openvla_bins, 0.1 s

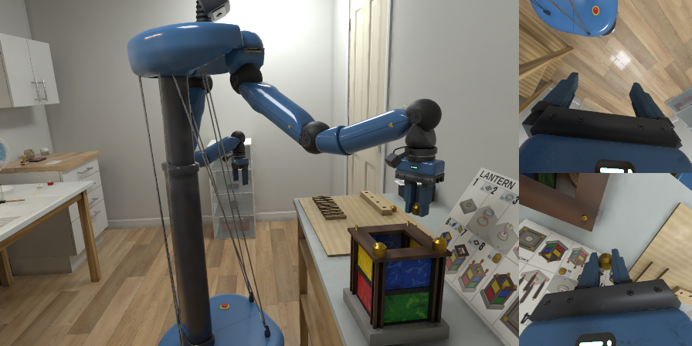R 380 87 841, 5 97 24, -60 -16 78, 24. L -99 40 1824, 5 97 24, -51 -18 84, 94. Base. Camera 512, -5 -97 -24

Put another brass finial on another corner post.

124 127 120 127 116 125 0 128 128 128 128 128 128 255 128 128 128
